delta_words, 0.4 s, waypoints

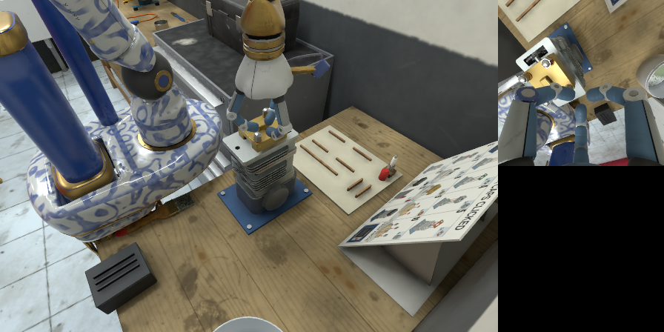R 15 327 395, 1 100 1, -45 1 -89, 20, tips 0 -18 133, 15 9 132, -16 9 132. Base. Camera 622, -3 73 68, 100 4 0

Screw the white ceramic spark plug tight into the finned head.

R right 61 down 16 away 21 ccw 21 close 1t500499500i500500500m500501500
